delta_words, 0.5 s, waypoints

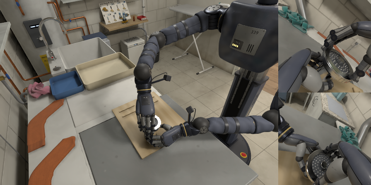R 5 556 462, 0 100 1, 5 1 -100, 88, tips 15 -5 125, 21 97 126, 4 97 125, -12 92 121, -27 93 108. L 7 615 459, -81 28 52, 54 0 84, 46, tips 15 -16 124, 21 -76 125, 4 -78 126, -13 -77 122, -27 -72 109. Base. Camera 684, -5 64 77, 100 8 0

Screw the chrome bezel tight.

R right 1 down 1 near 2 cw 46 close 15t501516503i500491501m500493500r500500500 L down 1 tipaway 0 close 15t500463489i499522495m500514497r501505499l500501500 B500500500
